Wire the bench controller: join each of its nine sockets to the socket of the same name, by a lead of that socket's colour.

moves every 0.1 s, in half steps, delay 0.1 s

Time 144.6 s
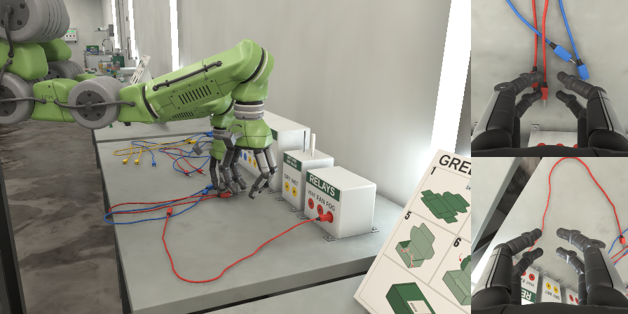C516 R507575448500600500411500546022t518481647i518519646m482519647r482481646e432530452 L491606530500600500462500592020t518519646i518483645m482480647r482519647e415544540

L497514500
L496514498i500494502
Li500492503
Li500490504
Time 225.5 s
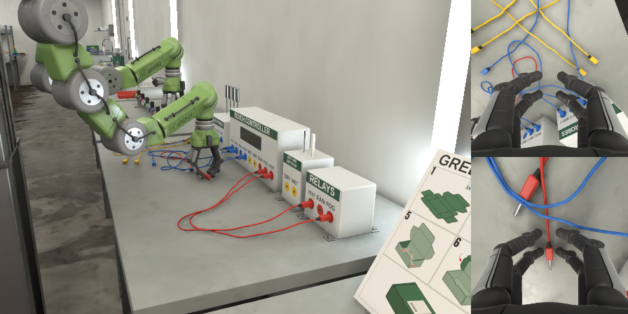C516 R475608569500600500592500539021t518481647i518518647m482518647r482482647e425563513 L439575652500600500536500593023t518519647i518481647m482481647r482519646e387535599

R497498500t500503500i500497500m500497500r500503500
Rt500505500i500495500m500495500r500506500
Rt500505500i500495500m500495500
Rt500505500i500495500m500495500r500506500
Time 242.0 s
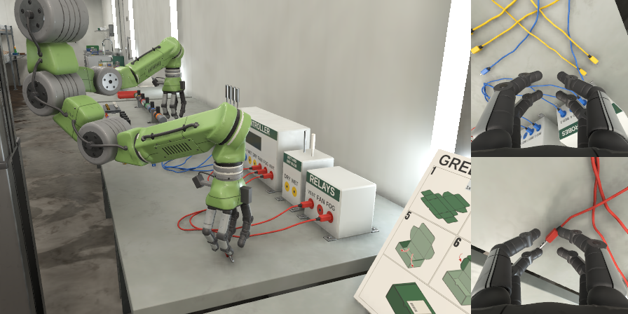C516 R496604442500600500556500583026t518479646i518521647m482520646r482479646e427555472 L439575652500600500536500593023t518519647i518481647m482481647r482519646e387536600

hold
Rt500501500
R498492504502516499500t500502499i500497499m500498500r500502500
R499478508502542499500t500507497i500489496m500490497r500509497
R497476517500562500500t500501500i500498500m500499500r500501500
R493488525500572500500t500506499i500492498m500492498r500508498
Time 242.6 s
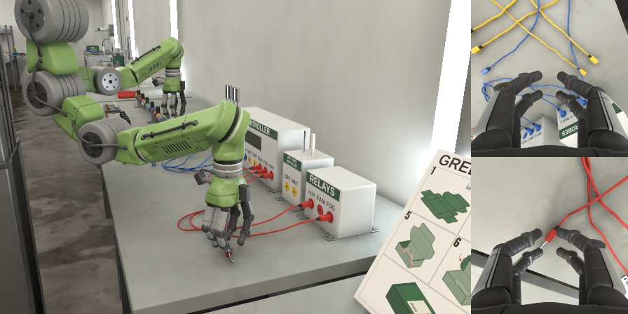C516 R496602443500600500567500574018t518483646i518517645m482517646r482482646e427555473 L439575652500600500536500593023t518519647i518481647m482481647r482519646e387536600

R490502530500570500500t500497502i500505502m500504502r500497502
R490508527500564500500t500497501
R491518519500548500500
R494528509
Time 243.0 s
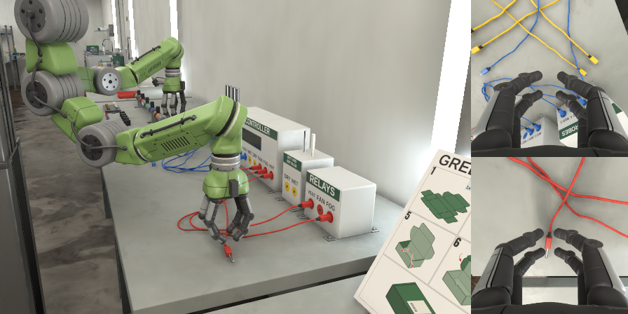C516 R495601449500600500594500533018t518483646i518517646m482517646r482483646e425558475 L439575652500600500536500593023t518519647i518481647m482481647r482519646e387536600

R498528501502506499500r500499500
R500522500
R499516498500500500500
R497508500
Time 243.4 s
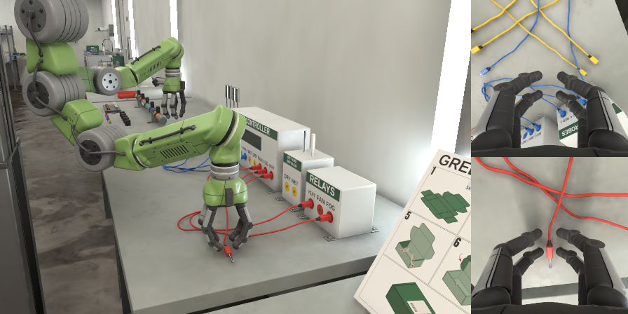C516 R495607450501600500597499523021t518481647i518519647m482519647r482481647e423561475 L439575652500600500536500593023t518519647i518481647m482481647r482519646e387536600

R497502500
hold
hold
R498500501t500505500i500495500m500495500r500505500
R500502503
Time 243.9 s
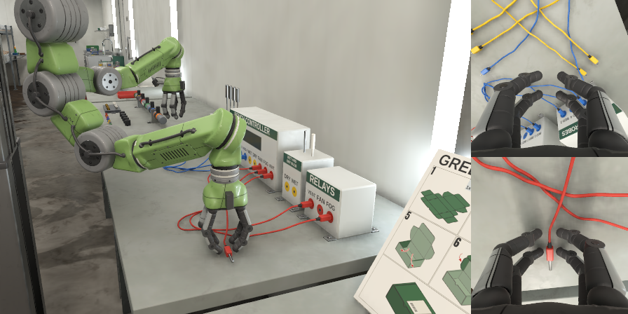C516 R495608450500600500597500523021t518481647i518519647m482519647r482481646e423561476 L439575652500600500536500593023t518519647i518481647m482481647r482519646e387536600

Rt500505500i500495500m500495500r500505500
Rt500505500i500495500m500495500r500505500
R497500500t500505500i500495500m500495500r500505500
Rt500505500i500495500m500499500r500501500
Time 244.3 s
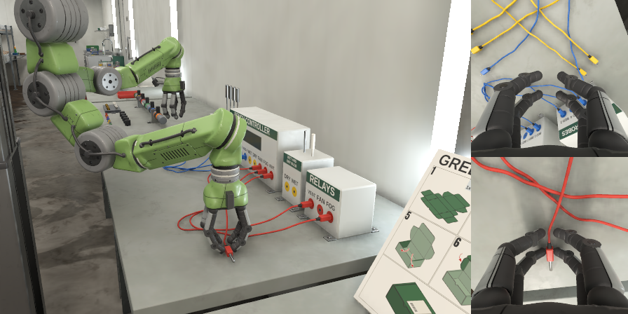C516 R495608450501600500597500523009t518488647i518513647m482514647r482486647e423561476 L439575652500600500536500593023t518519647i518481647m482481647r482519646e387536600

Rt500505500i500495500r500499500
Rt500505500i500495500m500500499
Rt500505500i500494500
Rt500506499i500493499
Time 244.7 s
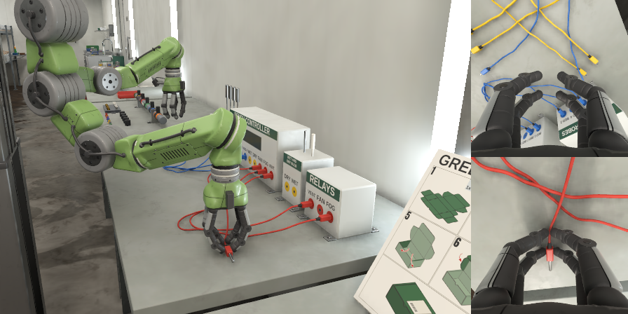C516 R495608450501600500597500523000t518493647i518509647m482514647r482486647e423561476 L439575652500600500536500593023t518519647i518481647m482481647r482519646e387536600

Rt500505499i500492499
Rt500510495i500486493m500489496r500512495
R497502500t500518490i500476486m500478490r500523489
R497494500t500524486i500467479m500470484r500530484
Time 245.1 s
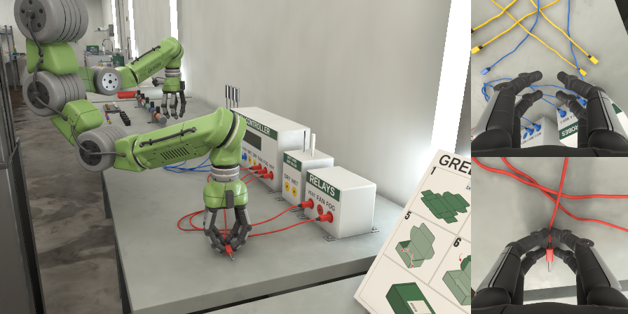C516 R495608451501600500597499523000t518493648i518508648m482513646r482487647e424561476 L439575652500600500536500593023t518519647i518481647m482481647r482519646e387536600

R505468504500498500500
R514440509500490500500i500469481
R526432518500458500500
R536440529500426500500
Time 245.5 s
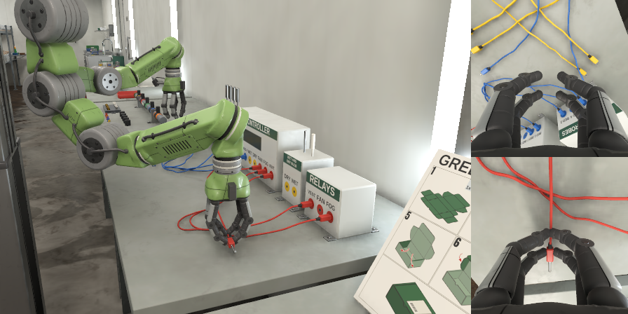C516 R496602451500600500597500526000t518496647i518506647m482512646r482489646e425559475 L439575652500600500536500593023t518519647i518481647m482481647r482519646e387536600

R548460535500408500500
R554478537500402500500
R558492535500402500500
R561500532500402500500
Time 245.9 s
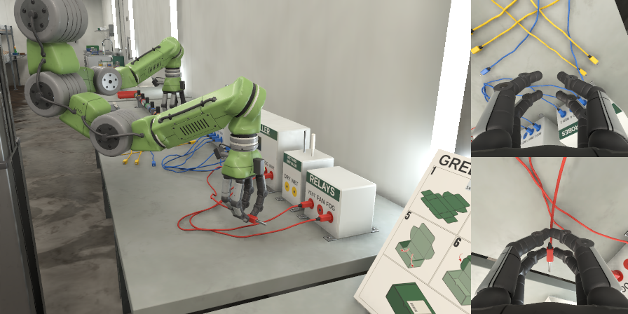C516 R506593458500600500564500577000t518496647i518506647m482512646r482489646e434551476 L439575652500600500536500593023t518519647i518481647m482481647r482519646e387536600

R562504531502402499500
R567506531500404497500
R569512527500414497500
R568516525500430497500
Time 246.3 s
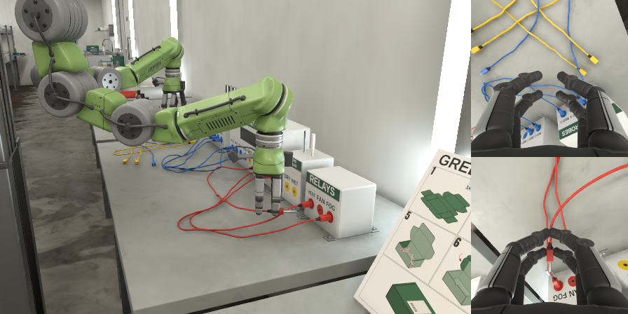C516 R520594465499600500497500600000t518496647i518506647m482512646r482489646e445545477 L439575652500600500536500593023t518519647i518481647m482481647r482519646e387536600

R557516520500458497500
R542516517
R521510509
R507502502
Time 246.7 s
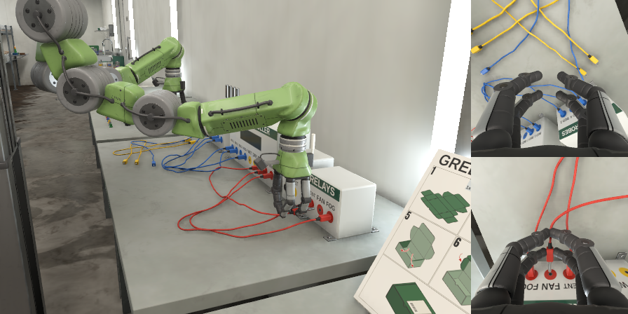C516 R533598470499600500464500593000t518496647i518506647m482512646r482489646e456540478 L439575652500600500536500593023t518519647i518481647m482481647r482519646e387536600

hold
R497498500
hold
hold
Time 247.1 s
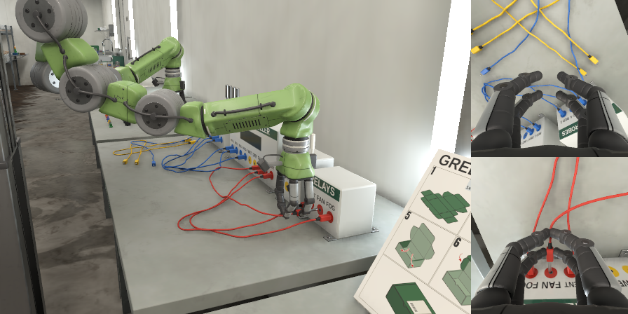C516 R534598470500600500465500594000t519496647i518506647m482512646r482489646e457540478 L439575652500600500536500593023t518519647i518481647m482481647r482519646e387536600

R501504502500498497500
R504508505
R504506505
R505500504
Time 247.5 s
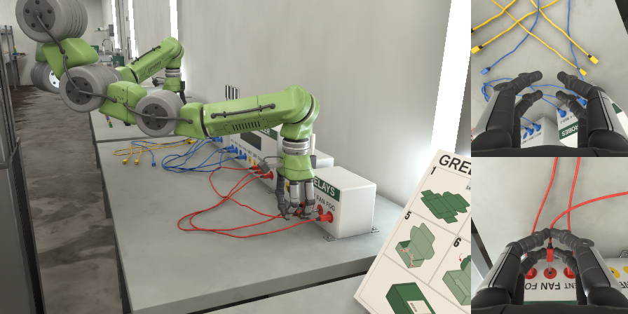C516 R534599471501600500464500593000t519496647i518506647m482512646r482489646e457541478 L439575652500600500536500593023t518519647i518481647m482481647r482519646e387536600

R506496501
R506494501
R506494501
R506494501
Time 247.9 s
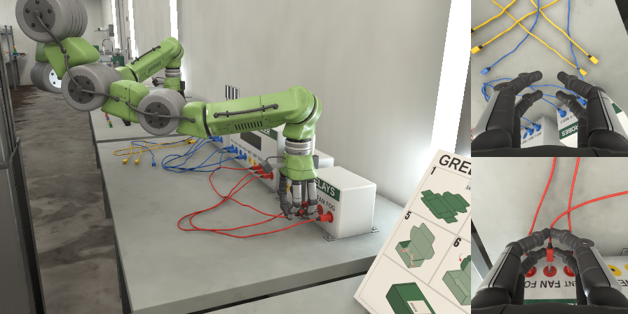C516 R536599471501600500464500593000t519496647i518506647m482512646r482489646e458540478 L439575652500600500536500593023t518519647i518481647m482481647r482519646e387536600

hold
hold
hold
hold
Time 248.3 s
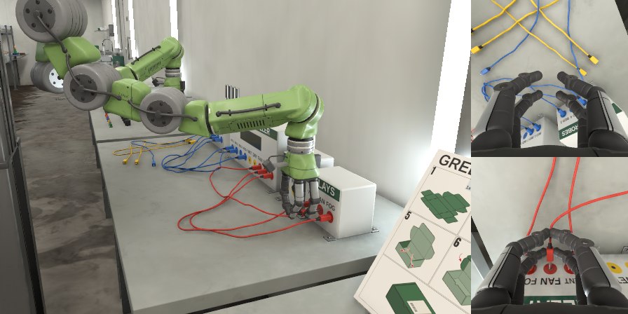C516 R537599471501600500464500593000t519496647i518506647m482512646r482489646e459539478 L439575652500600500536500593023t518519647i518481647m482481647r482519646e387536600

R497496500
R496496498
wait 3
R504498502t500530480i500458468m500460473r500539473
R511498505t500536472i500452456m500453462r500547462
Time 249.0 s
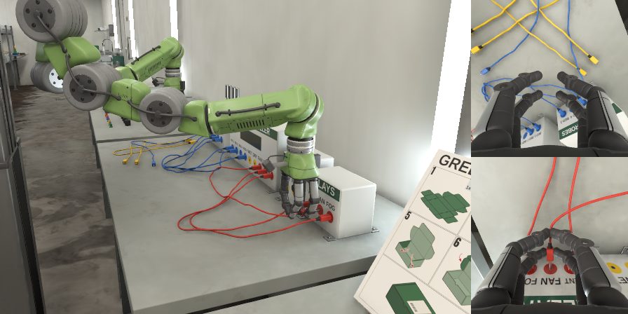C516 R537599471501600500464500593000t519496647i518506647m482512646r482489646e459539478 L439575652500600500536500593023t518519647i518481647m482481647r482519646e387536600

R515498507i500451455m500452461r500547461
R519496509
R519496509t500536472
R515498507
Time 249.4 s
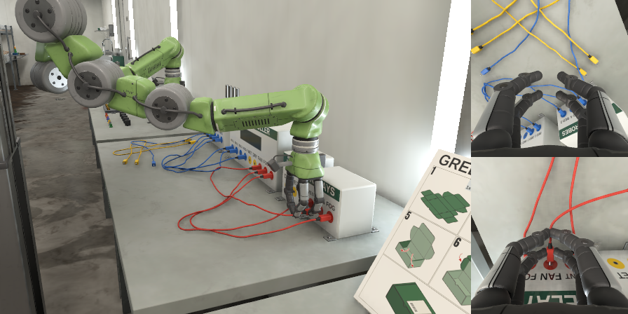C516 R540599472500600500464500593000t519496646i518506647m482512646r482490645e462537479 L439575652500600500536500593023t518519647i518481647m482481647r482519646e387536600

R520496507
R521496509
R519496509
hold
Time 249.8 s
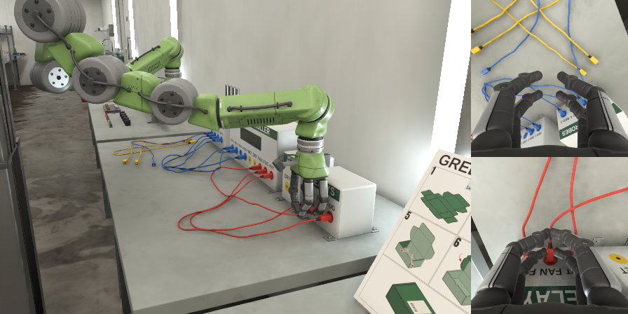C516 R543599473500600500464500593000t519496646i518506647m482512646r482490645e466534479 L439575652500600500536500593023t518519647i518481647m482481647r482519646e387536600

R503496500500498497500
R496496498
R494496499
hold
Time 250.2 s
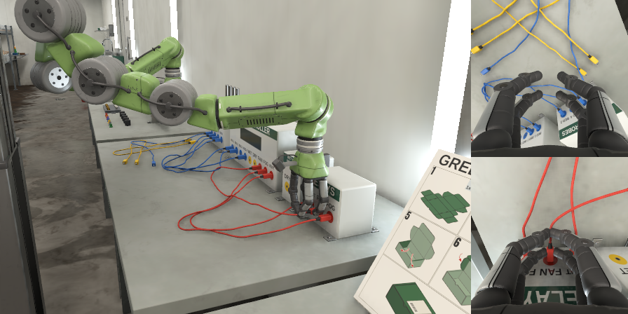C516 R543599473501600500463500593000t519496646i518506647m482512646r482490645e465535479 L439575652500600500536500593023t518519647i518481647m482481647r482519646e387536600

hold
hold
R498496501t500535472i500452456r500546462 L517506480500504500500t500502500i500498500m500497500r500503500
Rt500525482i500462471m500462474r500537475 L541516458500512500500t500507500i500493500m500493500r500507500e515502487
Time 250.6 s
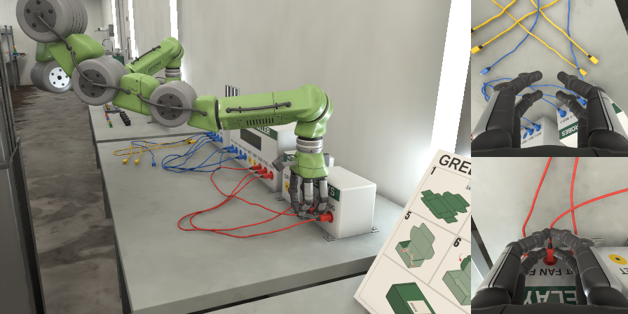C516 R543599473501600500463500593000t518496646i518506647m482512646r482490645e465535479 L439575652500600500536500593023t518519647i518481647m482481647r482519646e387536600

R501496502t500504494i500488491m500485492r500513493 L559524435500524500500t500506500e519506479
Rt500487500i500510499m500505500r500494500 L567528419500534500500
R497494500t500485501i500515501m500507501r500491501 L565530406500538500500
R494488499t500485502i500516502m500508501r500491501 L559530400499540498500
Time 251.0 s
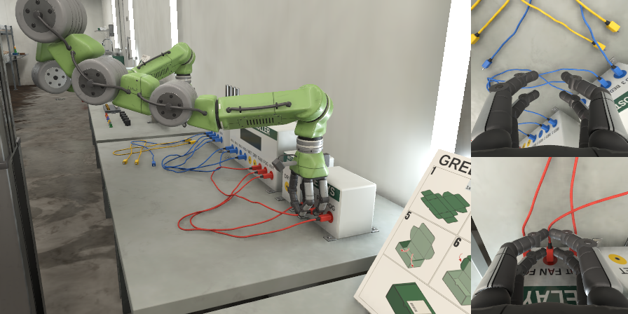C516 R543599473501600501463500593004t518489645i518509645m482514646r482487645e465535479 L452581637499600500553500585036t518526647i518474647m482475647r482526646e390538595

R478474494t500494501m500505501r500494501 L531528393499540498500
R457458492500498500500t500500501i500502500m500502500r500498500 L499526390499540498500
R430444496500486500500t500502500m500499500r500501500 L459518396499538498500
R411438503500470500500i500498500m500499500r500501500 L432512406499538498500
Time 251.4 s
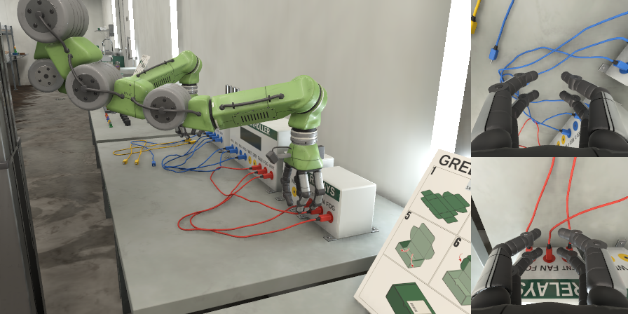C516 R537592472502600500462500592025t518480647i518521646m482520647r482480646e461537479 L457587614500600501576500566036t518526647i518474647m482474647r482526646e389542587

R402442512500448503500 L419510413497540500500
R403450519498430504500 L418512414498540501500
R410458523498426504500 L428512411498538501500
R420464523500434503500 L442514411498536501500
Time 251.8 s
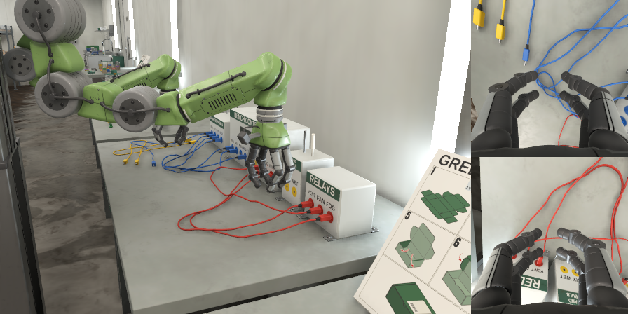C516 R518581475502600500428501570022t518481647i518520646m482519647r482481646e445539480 L441589595501600501591499541036t518526647i518474647m482474647r482526646e371546578

R438472520500454503500 L464514420498528501500
R453480514500472503500 L480512435498518501500
R473488507e478476504 L490506463e493502500
R490496503500496503500 Le500506500
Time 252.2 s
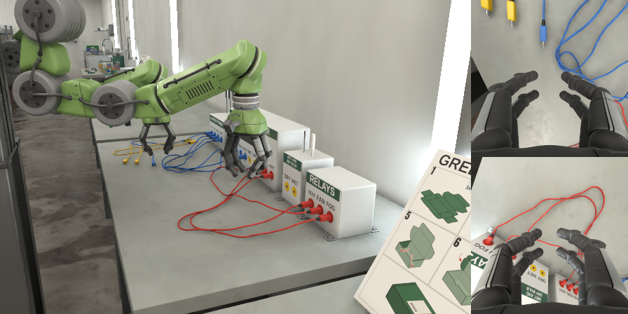C516 R506575479501600500411501546022t518481647i518519646m482519647r482481646e432536482 L435591579501600501597499524036t518526647i518474647m482474647r482526646e360547576

hold
L498500501498500501500
hold
hold
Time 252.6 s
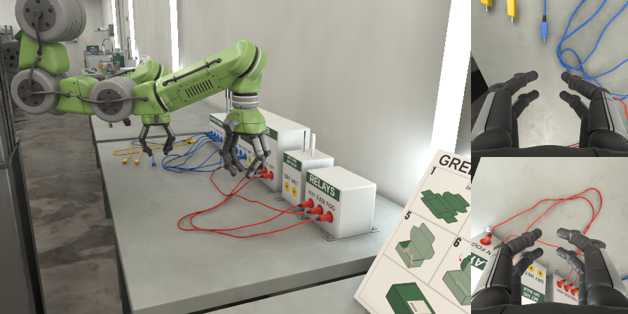C516 R506575479500600500411500545022t518481647i518519646m482519647r482481646e431534483 L435591579500600500597500524036t518526647i518474647m482474647r482526646e360548576

hold
L497500500
hold
L497502500
hold
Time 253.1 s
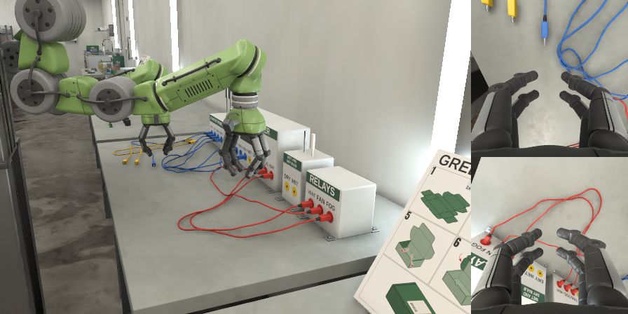C516 R505575479500600500411500545022t518481647i518519646m482519647r482481646e431533482 L434592578500600500597500524036t518526647i518474647m482474647r482526646e360548576

hold
hold
B500504500
B500516500
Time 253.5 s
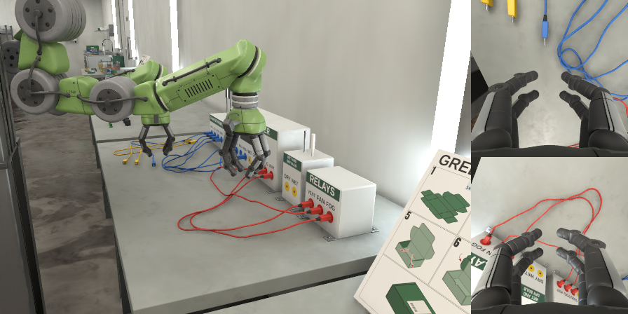C516 R505575479500600500411500545022t518481647i518519646m482519647r482481646e431533482 L434592578500600500597500524036t518526647i518474647m482474647r482526646e360548576

B501531499
B501544499
B501550499
B501549499
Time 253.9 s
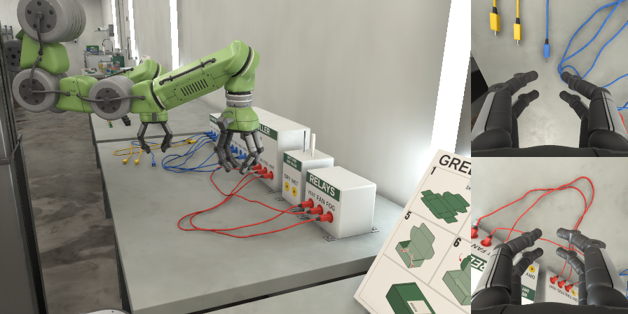C516 R501575491500600500411500546022t518481647i518519646m482519647r482481646e427533493 L430592591500600501597500524036t518526647i518474647m482474647r482526646e356548587

B501540499
B500526499
hold
hold
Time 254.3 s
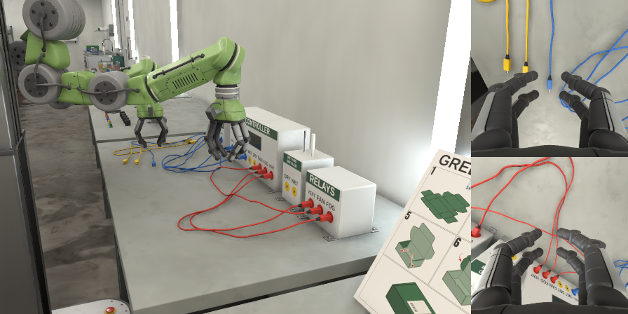C516 R495574508500600499411501546022t518481647i518519646m482519647r482481646e421533509 L424592607500600499597500524036t518526647i518474647m482474647r482526646e350548603

hold
R499500498
hold
hold
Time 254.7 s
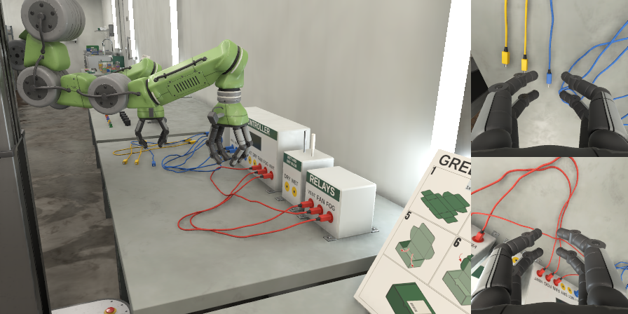C516 R496576503500600501411500546022t518481647i518519646m482519647r482481646e421533509 L425592603500600501597500524036t518526647i518474647m482474647r482526646e350548603

hold
hold
hold
hold
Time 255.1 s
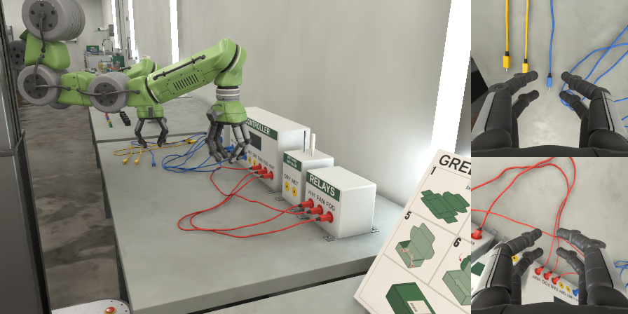C516 R495575505500600500411500546022t518481647i518519646m482519647r482481646e421533509 L425592605500600500597500524036t518526647i518474647m482474647r482526646e350548603

hold
hold
hold
hold
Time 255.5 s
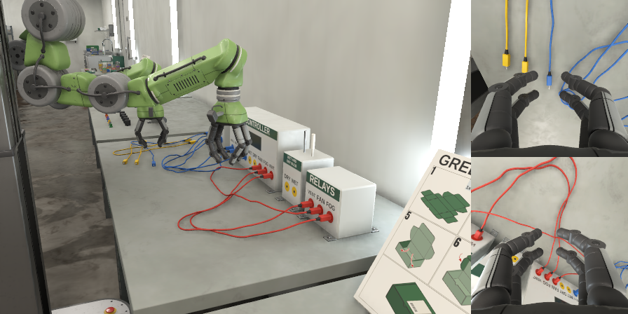C516 R496575505500600500411500546022t518481647i518519646m482519647r482481646e421533509 L425592605500600500597500524036t518526647i518474647m482474647r482526646e350548603

hold
L499522498t500494500i500506500m500506500r500495500
L499546498
L497560500500502500500t500494500i500506500m500506500
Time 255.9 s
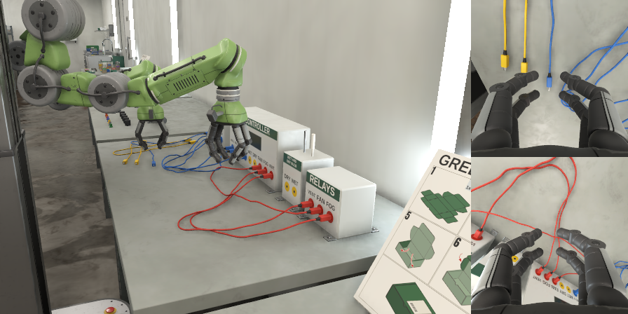C516 R495575505500600500411500546022t518481647i518519646m482519647r482481646e421533509 L425595605500600500597500524030t518523647i518476647m482477647r482524646e350549603

L498558501t500494500i500506500m500506500r500495500
L498548501t500495500i500506500m500506500r500495500
L498534501t500495500i500506500m500506500r500495500
L497518500t500495500i500506500m500506500r500495500
